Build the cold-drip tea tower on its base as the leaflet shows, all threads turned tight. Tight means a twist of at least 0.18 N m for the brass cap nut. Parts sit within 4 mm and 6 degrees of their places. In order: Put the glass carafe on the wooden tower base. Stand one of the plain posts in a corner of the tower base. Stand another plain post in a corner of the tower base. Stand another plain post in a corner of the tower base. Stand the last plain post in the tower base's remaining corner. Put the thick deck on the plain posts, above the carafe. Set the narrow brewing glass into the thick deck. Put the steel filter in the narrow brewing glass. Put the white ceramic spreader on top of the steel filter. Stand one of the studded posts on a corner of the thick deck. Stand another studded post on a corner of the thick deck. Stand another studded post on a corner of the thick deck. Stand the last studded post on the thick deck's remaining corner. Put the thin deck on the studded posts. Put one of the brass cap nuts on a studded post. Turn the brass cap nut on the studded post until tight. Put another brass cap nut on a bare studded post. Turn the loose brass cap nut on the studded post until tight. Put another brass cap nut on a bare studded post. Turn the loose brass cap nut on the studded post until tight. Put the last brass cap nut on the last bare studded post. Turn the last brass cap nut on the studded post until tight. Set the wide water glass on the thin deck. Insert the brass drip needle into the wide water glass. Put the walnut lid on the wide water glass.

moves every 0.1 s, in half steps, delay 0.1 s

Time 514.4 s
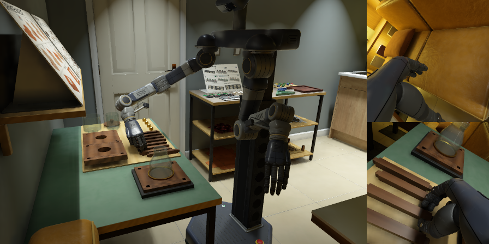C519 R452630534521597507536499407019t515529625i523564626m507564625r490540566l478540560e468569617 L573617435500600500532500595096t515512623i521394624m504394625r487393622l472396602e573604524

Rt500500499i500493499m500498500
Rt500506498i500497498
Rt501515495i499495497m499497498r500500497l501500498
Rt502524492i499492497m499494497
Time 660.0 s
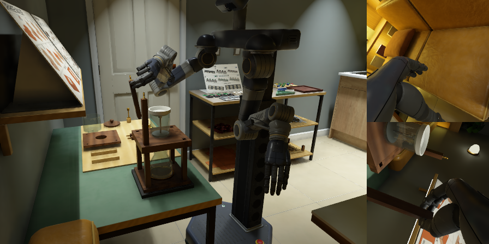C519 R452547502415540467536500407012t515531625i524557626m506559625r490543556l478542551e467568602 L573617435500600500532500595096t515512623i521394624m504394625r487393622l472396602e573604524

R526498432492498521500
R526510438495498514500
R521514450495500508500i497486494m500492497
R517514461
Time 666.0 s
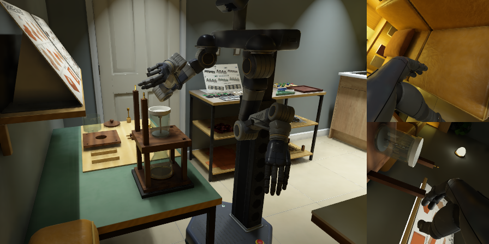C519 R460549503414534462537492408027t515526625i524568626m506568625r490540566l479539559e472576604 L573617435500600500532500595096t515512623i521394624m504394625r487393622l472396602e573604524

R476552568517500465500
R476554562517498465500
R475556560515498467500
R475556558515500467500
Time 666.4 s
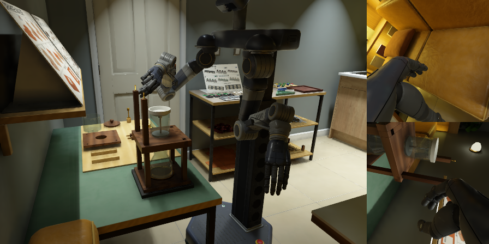C519 R454561518426559467537494407027t515526625i524568626m506568625r490540566l479539559e476579618 L573617435500600500532500595096t515512623i521394624m504394625r487393622l472396602e573604524

R475556558515500465500
R477554558515500465500
R477554558515500467500
R475556556515498467500
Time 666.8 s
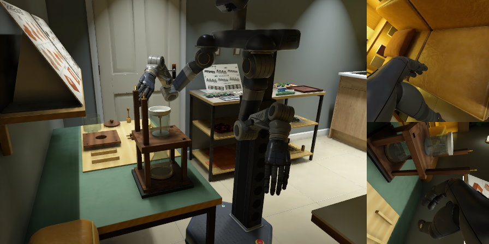C519 R449576533446581475535495407027t515526625i524568626m506568625r490540566l479539559e482581628 L573617435500600500532500595096t515512623i521394624m504394625r487393622l472396602e573604524

R475556556515498467500
R475556558517500467500e502492520
R475558558517500467500e498488518
R475558556515498467500
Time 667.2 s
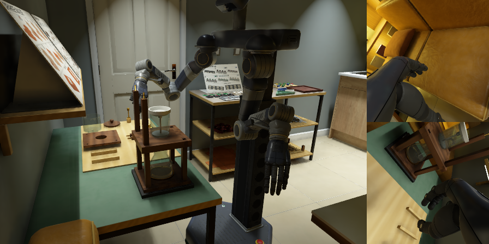C519 R444588545466593484535496407027t515526625i524568626m506568625r490540566l479539559e483581631 L573617435500600500532500595096t515512623i521394624m504394625r487393622l472396602e573604524

R475556556515498467500
R475556558515500467500
R475558556515500467500
R475560556517498467500
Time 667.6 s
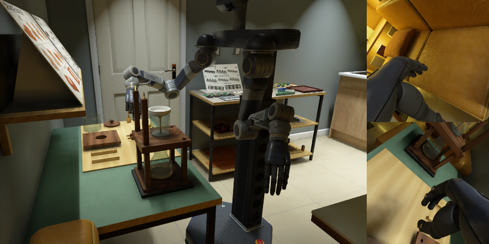C519 R440601558491599494536498407027t515526625i524568626m506568625r490540566l479539559e482579633 L573617435500600500532500595096t515512623i521394624m504394625r487393622l472396602e573603524

R477560554517498469500
R480564546512500473500
R485564537510500479500
R492554523507500489500
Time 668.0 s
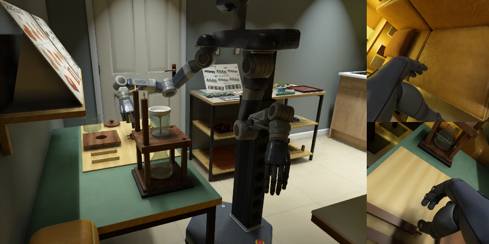C519 R435615570515599505536499407027t515526625i524568626m506568625r490540566l479539559e478576631 L573617435500600500532500595096t515512623i521394624m504394625r487393622l472396602e573603524

R497540510504500496500
R502522502
R502506500500500500500e496496502
hold
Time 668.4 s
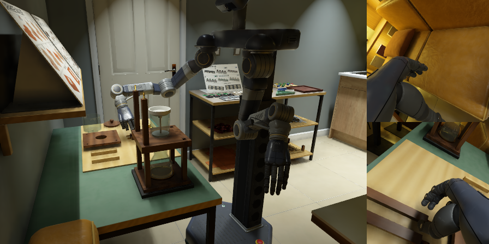C519 R434624573521597508536500407027t515526625i524568626m506568625r490540566l479539559e477576628 L573617435500600500532500595096t515512623i521394624m504394625r487393622l472396602e573603524

hold
hold
hold
R504498498
R504498496
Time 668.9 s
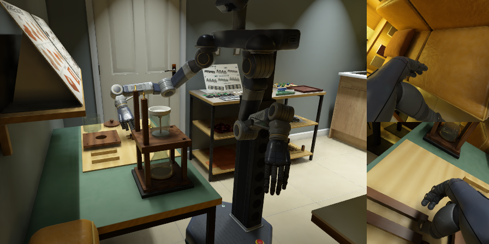C519 R434624573521597508536500407027t515526625i524568626m506568625r490540566l479539559e476575629 L573617435500600500532500595096t515512623i521394624m504394625r487393622l472396602e573604524

hold
hold
hold
R502510500
R502520502
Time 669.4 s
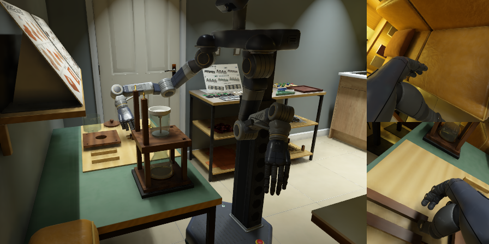C519 R434624572521597508536500407027t515526625i524568626m506568625r490540566l479539559e476576629 L573617435500600500532500595096t515512623i521394624m504394625r487393622l472396602e573604524

R502524502
R502522500
R502520500
R502518500
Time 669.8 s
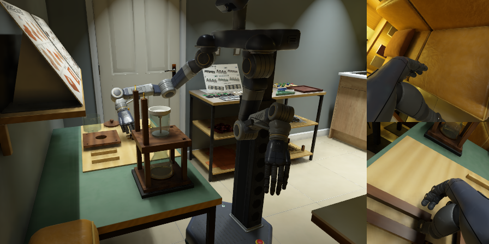C519 R434629572521597508536500407027t515526625i524568626m506568625r490540566l479539559e477577628 L573617435500600500532500595096t515512623i521394624m504394625r487393622l472396602e573604524

hold
hold
hold
Rt500507500i500493500m500495500
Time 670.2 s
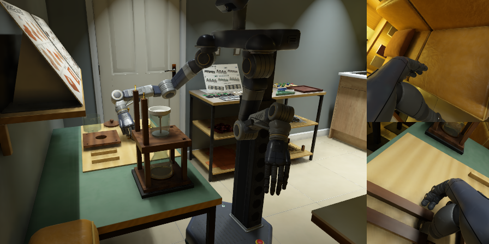C519 R434632572521597508536500407027t515526625i524568626m506568625r490540566l479539559e477577627 L573617435500600500532500595096t515512623i521394624m504394625r487393622l472396602e573604524

hold
Rt500506500i499493500m500495500
Rt500506500i499493500m500494500
Rt500501499i500498499
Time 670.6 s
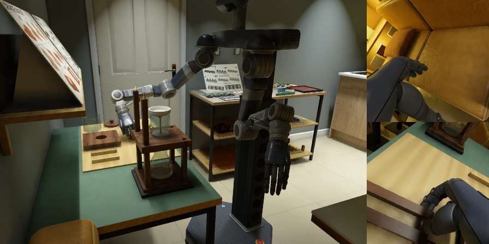C519 R434632572521597508536500407016t515531625i524562626m506563626r490540566l479539559e477577627 L573617435500600500532500595096t515512623i521394624m504394625r487393622l472396602e573604524

Rt500504499i500495499m500499500
Rt501513496i499493497m500497498r500500499l500500499
Rt502522493i498489496m499494496r500500497l500500497
Rt503526490i497487495m499490495
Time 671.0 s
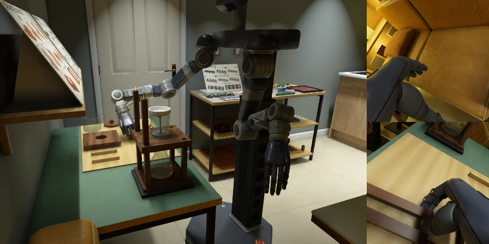C519 R434632572521597508536500407013t514532625i524560626m507561626r490540565l479539559e477577627 L573617435500600500532500595096t515512623i521394624m504394625r487393622l472396602e573604524

Rt504525491r500500497l501500497
Rr500500497
Rl501501498
Rt504524491r500500497l500500498
hold
